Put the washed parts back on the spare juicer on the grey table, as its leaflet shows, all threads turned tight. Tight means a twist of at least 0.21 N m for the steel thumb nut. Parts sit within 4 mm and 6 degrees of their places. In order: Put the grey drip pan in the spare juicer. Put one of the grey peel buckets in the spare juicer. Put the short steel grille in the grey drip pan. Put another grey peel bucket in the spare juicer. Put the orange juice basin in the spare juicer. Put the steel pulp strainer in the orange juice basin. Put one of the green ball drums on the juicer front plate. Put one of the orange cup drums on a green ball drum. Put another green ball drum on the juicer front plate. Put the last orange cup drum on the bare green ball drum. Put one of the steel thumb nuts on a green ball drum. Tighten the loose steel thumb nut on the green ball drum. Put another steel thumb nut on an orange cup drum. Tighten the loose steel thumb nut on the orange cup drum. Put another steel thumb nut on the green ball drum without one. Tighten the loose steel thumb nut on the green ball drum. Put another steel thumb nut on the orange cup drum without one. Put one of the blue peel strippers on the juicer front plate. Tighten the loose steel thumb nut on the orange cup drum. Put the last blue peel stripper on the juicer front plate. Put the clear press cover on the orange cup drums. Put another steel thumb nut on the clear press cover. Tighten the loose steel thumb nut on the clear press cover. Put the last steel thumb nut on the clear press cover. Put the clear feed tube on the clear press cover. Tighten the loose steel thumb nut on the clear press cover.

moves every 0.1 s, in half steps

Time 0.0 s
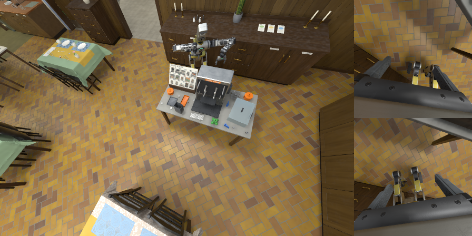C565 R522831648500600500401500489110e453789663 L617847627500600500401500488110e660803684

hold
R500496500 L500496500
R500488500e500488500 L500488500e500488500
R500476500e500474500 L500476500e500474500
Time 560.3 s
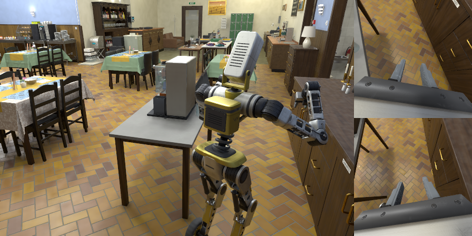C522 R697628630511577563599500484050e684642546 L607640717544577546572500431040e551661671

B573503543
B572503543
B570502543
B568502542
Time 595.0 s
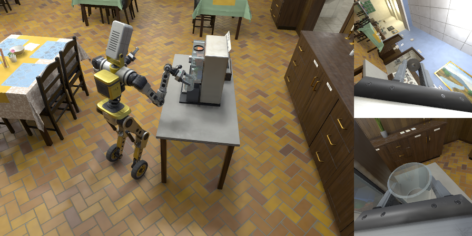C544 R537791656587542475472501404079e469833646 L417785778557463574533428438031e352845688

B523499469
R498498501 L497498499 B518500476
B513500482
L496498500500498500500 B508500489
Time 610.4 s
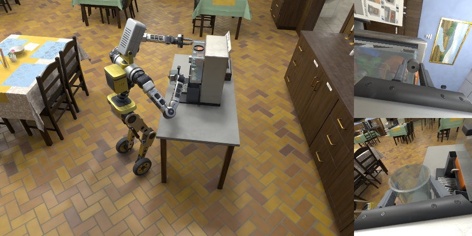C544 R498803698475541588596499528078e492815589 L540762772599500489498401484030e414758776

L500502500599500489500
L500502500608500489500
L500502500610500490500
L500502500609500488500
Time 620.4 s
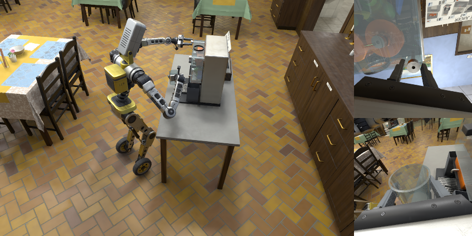C544 R498803698475541588596499528078e492815589 L541762772599500489510472596042e415771776

L501500502392500511500
L500500500392500511500
L500502500393500513500
L500500500395500512500
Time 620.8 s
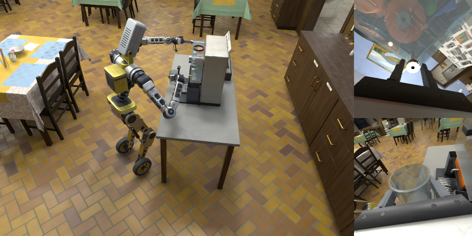C544 R498803698475541588596499528078e492815589 L541762772599500489509552585042e414768776

L500500500394500510500
L500500500392500511500
L500500500393500513500
L500498500395500512500
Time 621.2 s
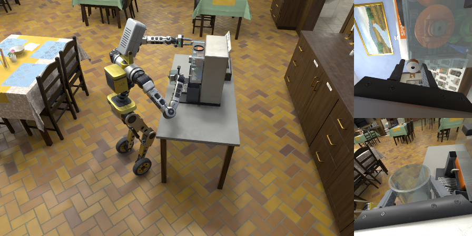C544 R498803698475541588596499528078e492815589 L541762772599500489502598520042e414765776

L500500500395500512500
L500502500393500513500
L499500498392500511500
L501500497394500510500
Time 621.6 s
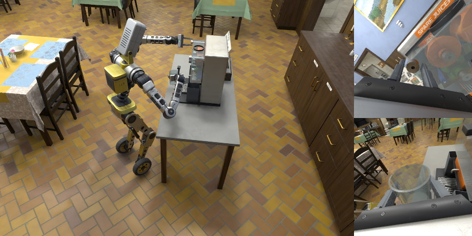C544 R498803698475541588596499528078e492815589 L541762772599500489494581442042e414764776

L500502500395500512500
L500500500395500512500
L500498500394500510500
L500500500392500511500
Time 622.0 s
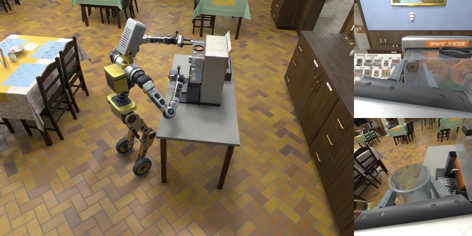C544 R498803698475541588596499528078e492815589 L541762772599500490490512401042e414763776

L500500500393500513500
L500498500395502512500
L500500500399500510500
L500500500416500509500
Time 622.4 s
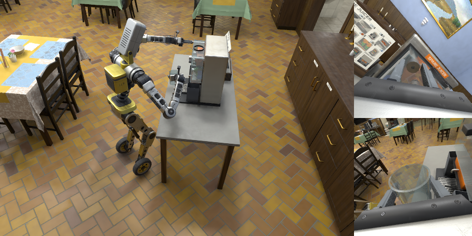C544 R498803698475541588596499528078e492815589 L541762772599500489492438422042e414761776

L500500500439500507460
L500500500469500504460
L500502500492500502490
L500502500500500500490
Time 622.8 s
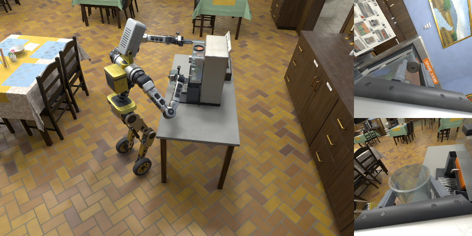C544 R498803698475541588596499528078e492815589 L541762772599500489493423436031e414760776

L500502500513500498490
L500502500547500496500
L500502500578500492500
L500502500597500490500
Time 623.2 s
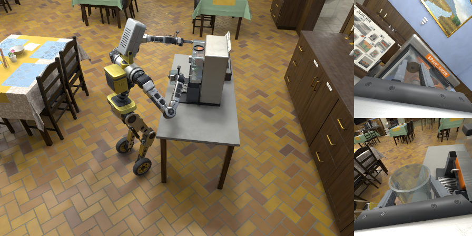C544 R498803698475541588596499528078e492815589 L541762772599500489490456411031e414761776

L500502500608500489500
L500502500611500487500
L500500500609500488500
L500500500609500488500
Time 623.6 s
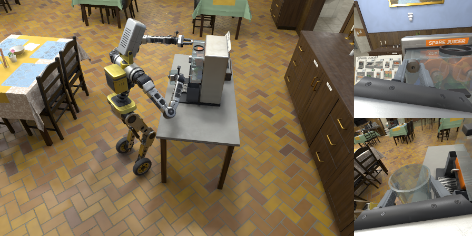C544 R498803698475541588596499528078e492815589 L541762772599500489490538408031e414762776

L500500500609500488500
L500500500609500488500
L500500500609500488500
L500500500611498487500
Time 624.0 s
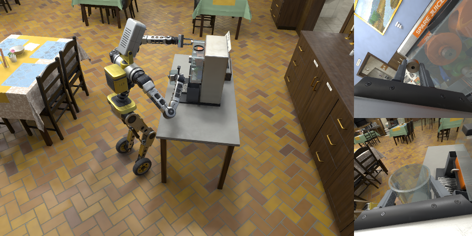C544 R498803698475541588596499528078e492815589 L541762772599500489497595468031e414764776

L500500500611500487500
L500500500609500488500
L500500500609500488500
L499500498609500488500
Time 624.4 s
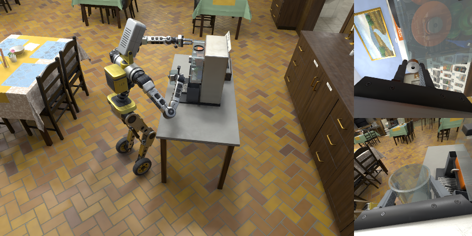C544 R498803698475541588596499528078e492815589 L541762772599500489506587550031e414766776

L499500498609500488500
L499502498609500488500
L500502500609500488500
L500502500609500488500
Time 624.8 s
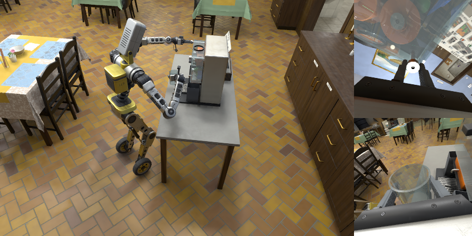C544 R498803698475541588596499528078e492815589 L541762772599500489511520597031e415768776

L500500500609500488500
L500500500609500488500
L500500500611500487500
L500500500611500487500
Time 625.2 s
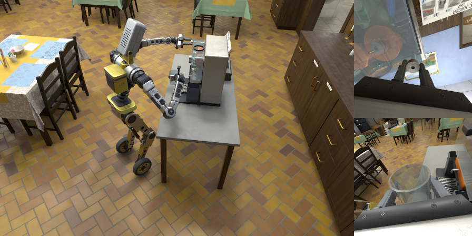C544 R498803698475541588596499528078e492815589 L541762772599500489509440579031e415773776

L500500500605500488500
L500500500586500490500
L500500500563500492500
L500500500533500495500
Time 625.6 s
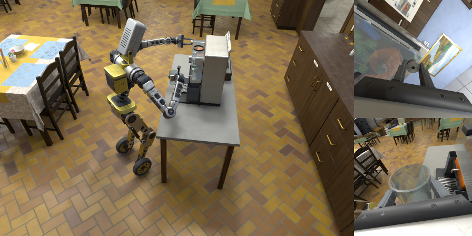C544 R498803698475541588596499528078e492815589 L541762772599500489504406533031e416776775

hold
hold
L500500500500500500511
hold
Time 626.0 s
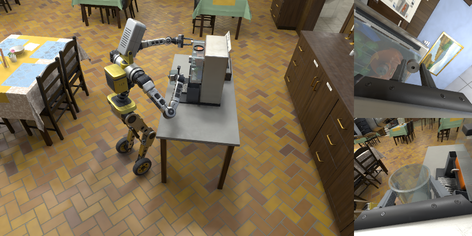C544 R498803698475541588596499528078e492815589 L541762772599500489504405531042e416776775

hold
hold
L500500500497500499500
L500500500472500502500
L499500498439500507500
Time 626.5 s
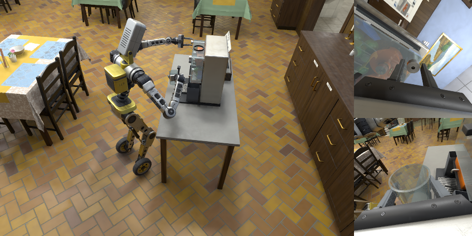C544 R498803698475541588596499528078e492815589 L541762772599500489504408539042e416776775

L500498500412500511500
L500500500397500511500
L500502500392500511500
L500500500392500511500
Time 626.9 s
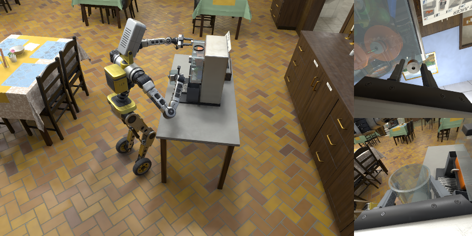C544 R498803698475541588596499528078e492815589 L541762772599500489510459591042e415773776

L500498500391500514500
L498500501391500514500
L499500503392500511500
L500500500392500511500
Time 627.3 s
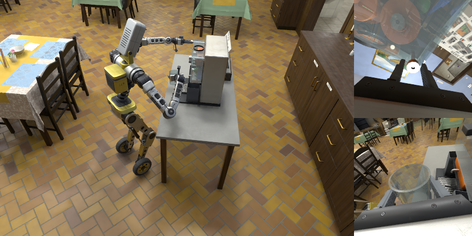C544 R498803698475541588596499528078e492815589 L541762772599500489510540591042e415769776

L502500499391500512500
L500500500393500513500
L500502500393500513500
L500500500392500511500
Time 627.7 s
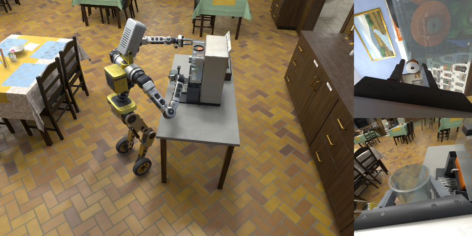C544 R498803698475541588596499528078e492815589 L541762772599500489503595532042e415766776

L500498500392500511500
L500500500391500514500
L500500500391500514500
L499500498392500511500
